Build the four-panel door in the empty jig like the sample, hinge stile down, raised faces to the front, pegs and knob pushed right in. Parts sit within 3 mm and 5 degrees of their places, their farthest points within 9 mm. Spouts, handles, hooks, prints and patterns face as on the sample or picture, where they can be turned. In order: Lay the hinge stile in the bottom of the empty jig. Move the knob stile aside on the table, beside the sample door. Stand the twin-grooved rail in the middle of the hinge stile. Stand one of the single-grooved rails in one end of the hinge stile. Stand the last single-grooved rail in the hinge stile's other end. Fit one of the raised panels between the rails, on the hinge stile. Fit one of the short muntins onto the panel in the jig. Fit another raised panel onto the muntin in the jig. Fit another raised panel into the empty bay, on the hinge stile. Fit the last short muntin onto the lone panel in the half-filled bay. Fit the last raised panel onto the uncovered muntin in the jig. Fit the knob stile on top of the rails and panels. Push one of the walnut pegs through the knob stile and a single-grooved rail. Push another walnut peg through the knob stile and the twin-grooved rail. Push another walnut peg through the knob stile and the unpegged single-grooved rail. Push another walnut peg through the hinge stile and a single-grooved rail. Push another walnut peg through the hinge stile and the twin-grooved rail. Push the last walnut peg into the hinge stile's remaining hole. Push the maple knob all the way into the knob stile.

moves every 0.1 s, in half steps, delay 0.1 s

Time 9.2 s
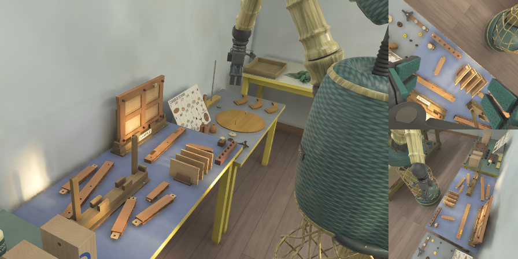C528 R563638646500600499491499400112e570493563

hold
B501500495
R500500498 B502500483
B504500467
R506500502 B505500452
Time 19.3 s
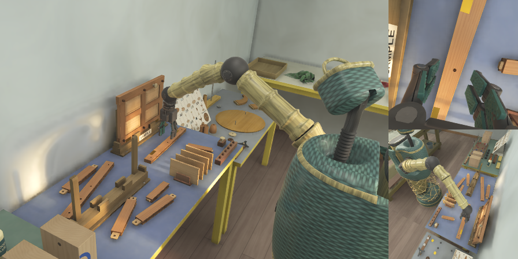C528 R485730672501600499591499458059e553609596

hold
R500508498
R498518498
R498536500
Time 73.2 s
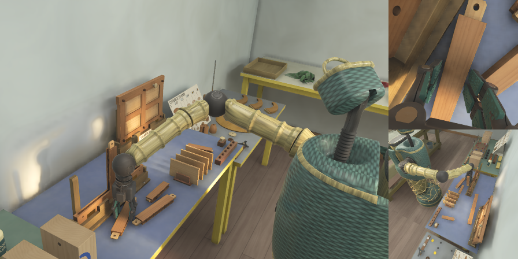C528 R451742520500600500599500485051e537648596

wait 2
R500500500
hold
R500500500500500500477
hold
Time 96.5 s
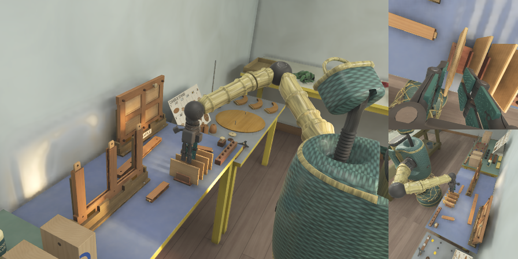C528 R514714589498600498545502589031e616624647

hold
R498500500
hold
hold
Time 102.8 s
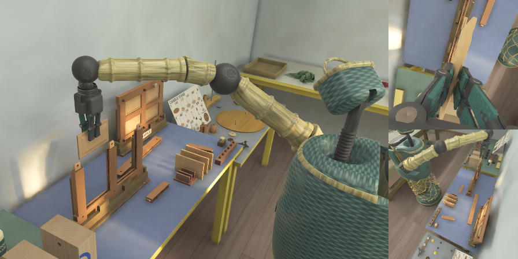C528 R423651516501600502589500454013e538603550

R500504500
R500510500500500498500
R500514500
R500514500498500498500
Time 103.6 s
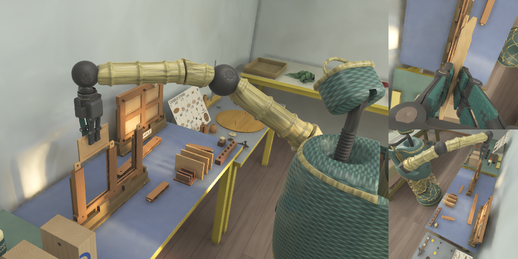C528 R423656517503600501589498454013e537605551

R500518500
R500516500
R500514500
R502512500
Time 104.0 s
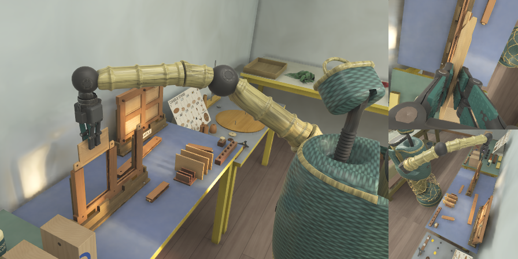C528 R423660517503600501589498454013e536606553

R502508500
hold
R500498500
hold
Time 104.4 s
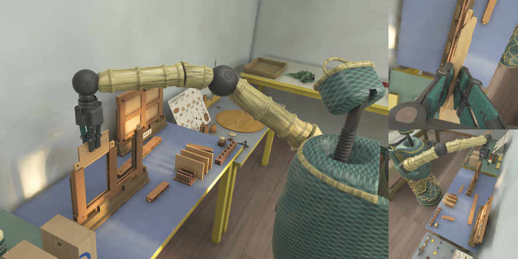C528 R423662517503600501589498454013e536606553

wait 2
R502502500
R502510502498500500500
R502528502
R502546504496500502500
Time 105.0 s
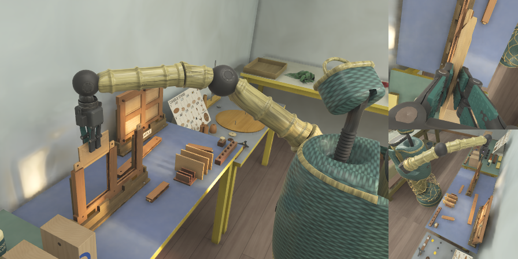C528 R424663517503600501589498454013e536606554

R500564502
R500574500
R500580500
R500580500
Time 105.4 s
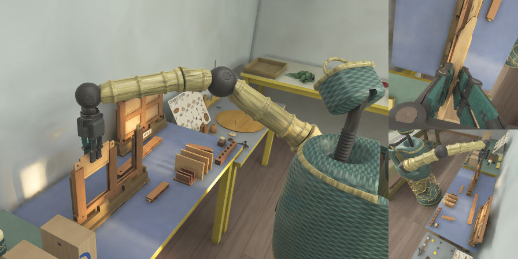C528 R424676517502600499589498454013e536610559

R500580500
R500580500
R500578500
R500572500
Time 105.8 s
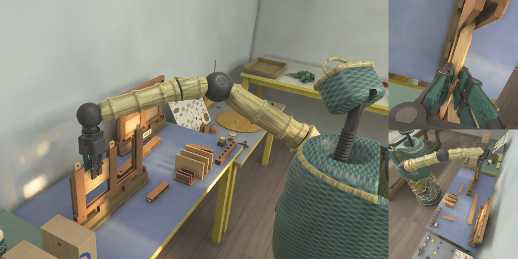C528 R424694517502600499589498454013e533616561

R500554500
R500536500
R502524500
R500518500
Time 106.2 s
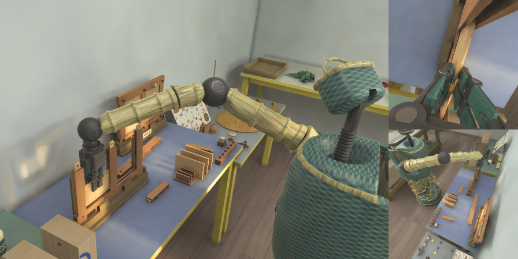C528 R424707518502600499589498454013e531622562

R500512498
R500508498
hold
R502502500
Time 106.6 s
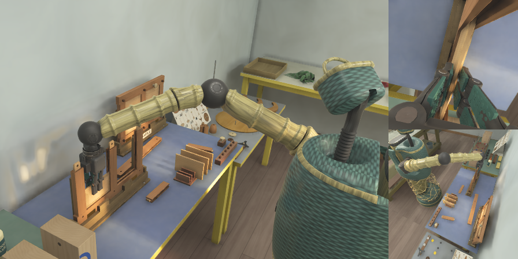C528 R423710517502600499589498454013e531623562

hold
hold
R500500500
hold
hold
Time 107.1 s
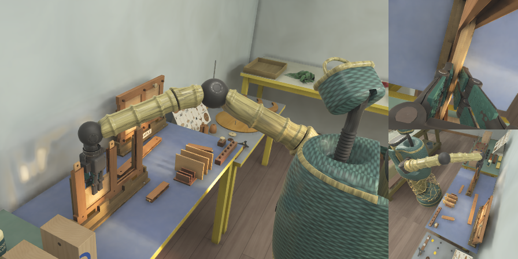C528 R424710517502600499589498454013e531623563

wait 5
R500500500500500500516
hold
hold
hold
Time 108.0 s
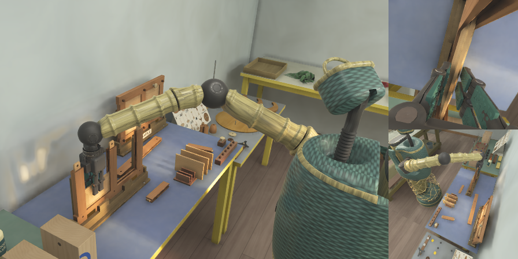C528 R424710517502600499589498454029e530623563

hold
hold
R502494500
R502486500
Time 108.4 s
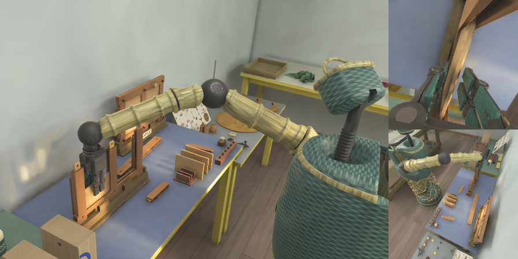C528 R424710517502600499589498454029e530623563

R502468498
R504450496
R519440489
R537444482500496500500
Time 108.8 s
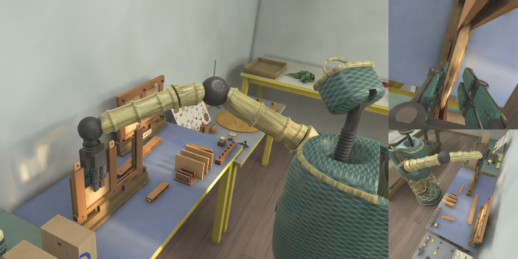C528 R424704517502600499589498454029e532620562

R543456480500486500500
R541468482500476500500
R537478486500468500500
R538480490500464500500
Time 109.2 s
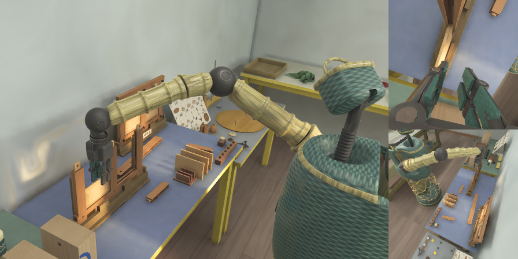C528 R432694513501600500593499463029e537610566

R538482496500462500500
R538486502498462498522
R536490506498462498500
R537494510500462500500
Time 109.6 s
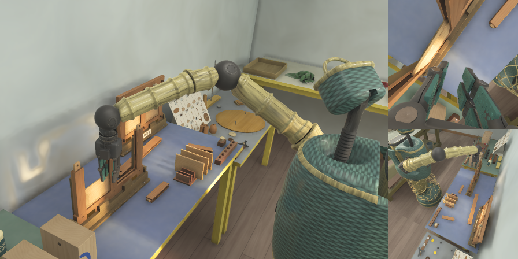C528 R441690512501600499600499491030e542606572

R537498514500464500500
R537500516500464500500
R535504522500464498500
R533506524500462498500
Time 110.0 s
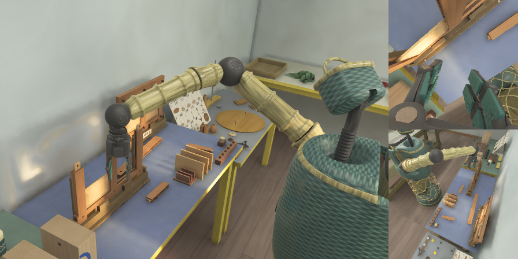C528 R449689515501600500598500519051e546605580

R529510524500462500500
R527512525500464500500
R527514525500464500500
R527514527500464500500
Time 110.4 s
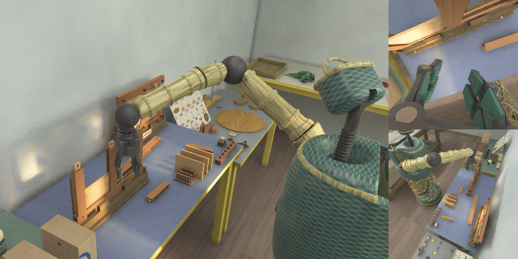C528 R456691521501600500589499546051e550606589

R526516529500462500500
R523516527500462498500
R521516527500464498500
R522518529500464500500
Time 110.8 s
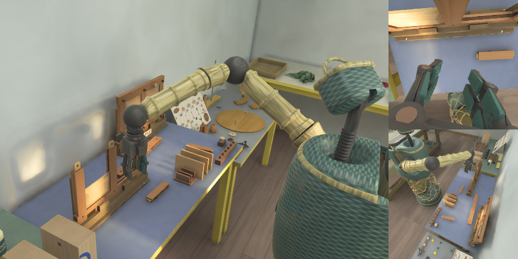C528 R461695527501600500572499570051e554609597

R522520529500462500500
R522520529500462500500
R520520529500464500500
R518520529500464500500
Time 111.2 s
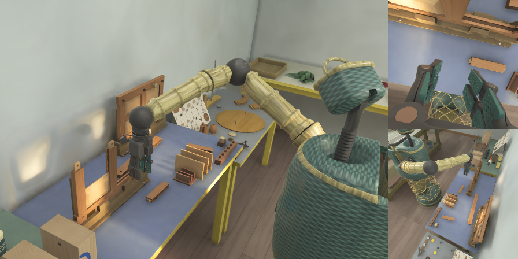C528 R466699533501600500549500587051e558613605

R517522527500464500500
R517522527500464500500
R518522529500462500500
R518522529500462500500
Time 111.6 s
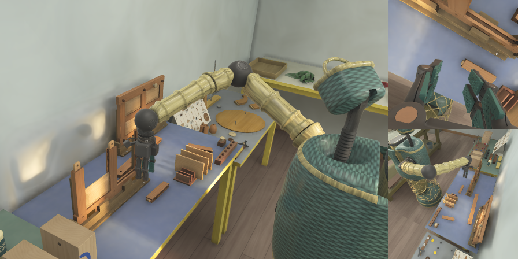C528 R470704539501600500523500597051e561618612

R515524527500464500500
R515524527500464500500
R515524527500462500500
R515524527500462500500
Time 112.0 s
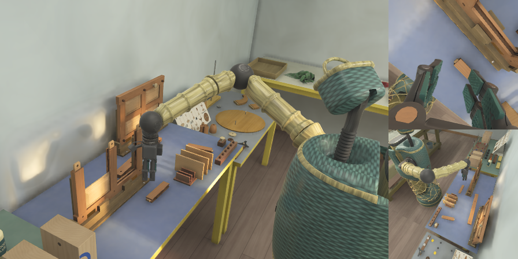C528 R473709546500600500495500600051e565623619

R513526527500464500500
R513528527500464500500
R511528527500464500500
R513528525500462500500
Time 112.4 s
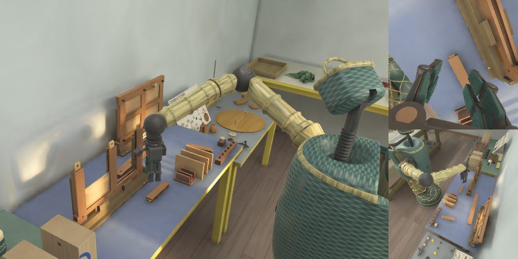C528 R476715552500600500467501594051e568628624

R513528523502462500500e513528521
R511528523502464500500
R509530524500464500500
R509532524500464500500
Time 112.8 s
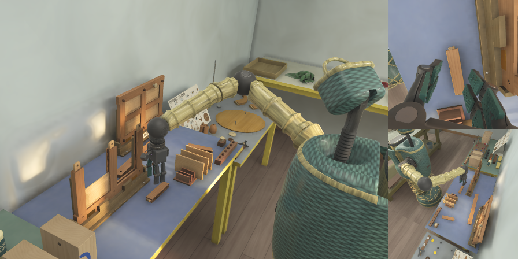C528 R479721557500600500441500581051e571633629

R509534520500464500500
R507534518500464500500
R507534514500466500500
R504528508500470500500
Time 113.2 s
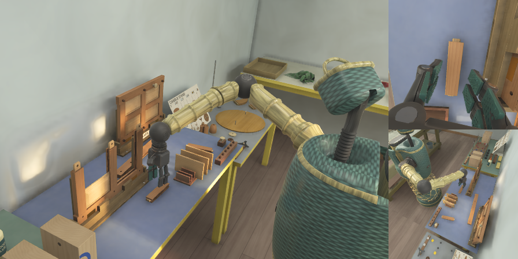C528 R481728562500600500421500562051e573639632

R502520504500480500500
R500510502500490500500
R500504500
hold
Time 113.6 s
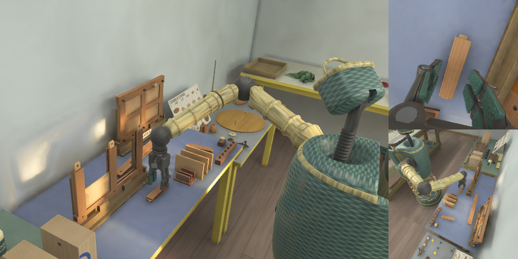C528 R481733563500600500412500548051e574642633

hold
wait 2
R500506500
R500516498
R500530498
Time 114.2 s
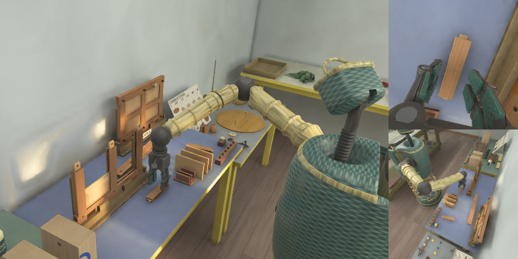C528 R481734563500600500412500548051e573642633

R500538500
R500530502
R502516500
hold
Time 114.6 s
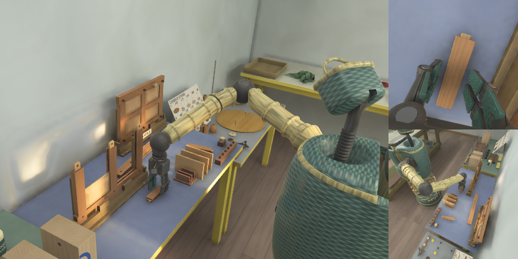C528 R481740563500600500412501548051e572645633

hold
hold
R500500500
R500500500502500500468
hold
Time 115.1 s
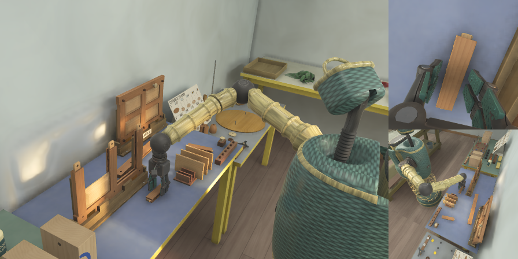C528 R482741563500600500412500548051e572645633

hold
hold
hold
hold
R500494500
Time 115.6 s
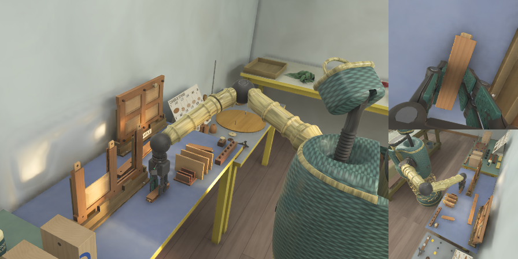C528 R482741563500600500412500548033e572645633

R500488500
R498472498500500502500
R498456496502498506500
R493436488509498516500e514466501
